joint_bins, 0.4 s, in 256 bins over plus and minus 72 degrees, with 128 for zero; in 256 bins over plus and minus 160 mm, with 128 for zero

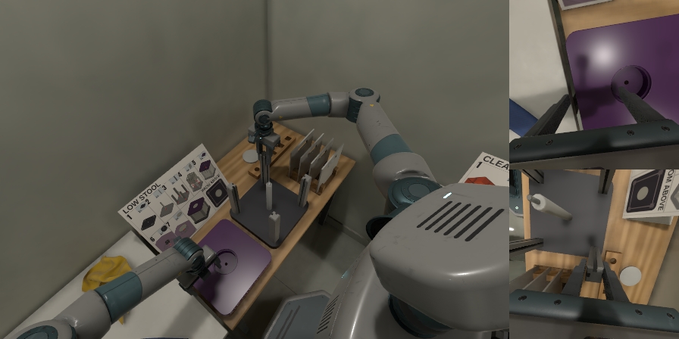R joints 76 61 -81 100 -97 88 134, 588 -410 200, 0 0 -100, 100 -8 0, 35. L joints 95 23 -126 113 -101 57 -92, 501 100 95, 0 0 -100, -8 -100 0, 109. Torso joints 756. Base. Camera 186 161 1018, 39 -48 -79, -81 -58 -5

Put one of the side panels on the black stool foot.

128 128 128 128 128 128 128 95 128 128 128 128 128 128 128 217 128 128 128 128
